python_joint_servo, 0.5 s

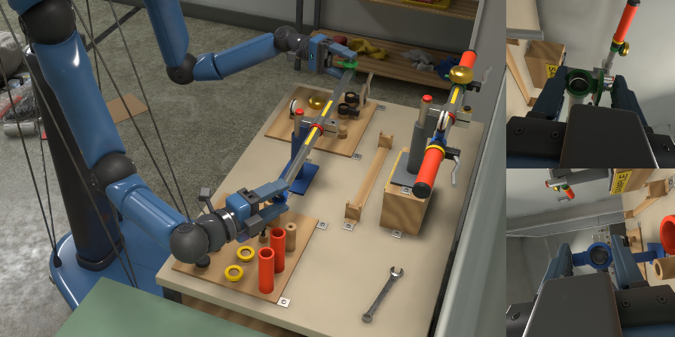R joints 29 30 74 90 -90 13, 652 -280 179, 49 87 0, 0 0 -100, 49. L joints 20 3 112 62 -45 37, 629 265 183, 95 -33 1, 0 1 100, 57. Torso joints 632. Base. Camera 1016 -1218 1088, -32 70 -64, 91 40 -1
right.servo_j([0.509, 0.516, 1.293, 1.566, -1.564, 0.233])
right.gripper.move(0.049)
left.servo_j([0.347, 0.054, 1.963, 1.086, -0.789, 0.651])
left.gripper.move(0.057)
torso.move(0.632)
base.move(0.000, 0.000, 0.000)

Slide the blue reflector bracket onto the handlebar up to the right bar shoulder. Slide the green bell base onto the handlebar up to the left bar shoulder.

right.servo_j([0.496, 0.413, 1.458, 1.523, -1.422, 0.299])
right.gripper.move(0.039)
left.servo_j([0.392, 0.107, 1.897, 1.236, -0.940, 0.546])
left.gripper.move(0.047)
